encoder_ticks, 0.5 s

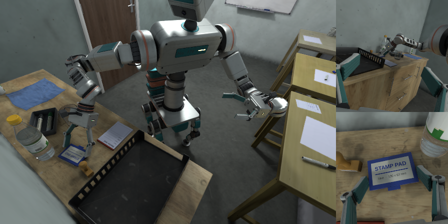R joints -46 58 63 131 -164 95 33, 402 -691 24, 41 -46 -79, -74 -67 0, 109. L joints 56 17 -30 87 -81 90 -92, 553 -13 182, -31 -95 10, -95 31 0, 134. Torso joints 174. Camera 895 -519 632, -63 35 -69, 43 90 6
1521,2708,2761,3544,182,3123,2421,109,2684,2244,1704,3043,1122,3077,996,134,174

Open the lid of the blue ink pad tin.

1518,2709,2802,3548,208,3143,2385,97,2684,2245,1704,3043,1122,3077,996,134,174
